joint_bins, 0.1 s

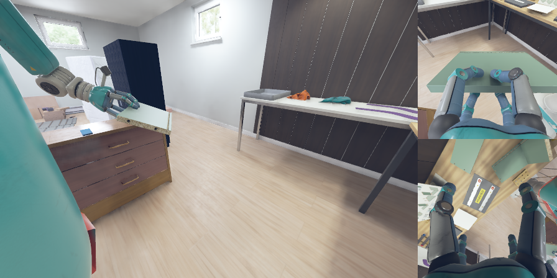R joints 9 147 4 84 -33 104 93, 305 -453 531, 0 0 -100, 0 100 0, 126, tips 0 -73 123, 72 0 123, 0 72 123, -72 0 123. L joints -9 118 -62 94 -129 -63 -13, 298 607 168, 77 -46 -45, -10 -77 63, 19, tips 0 16 121, 18 0 122, 0 -16 122, -16 0 122. Torso joints 447. Base. Head 46 26. Camera 140 66 291, 63 65 -43, 72 -70 0

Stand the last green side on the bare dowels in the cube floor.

130 128 127 129 128 128 128 255 128 128 128 128 128 128 128 128 128 128 128 128 128 128 128 128 128 128 127 8 128 128 128 128 128 128 128 128 128 128 128 128 128 128 128 126 128 128
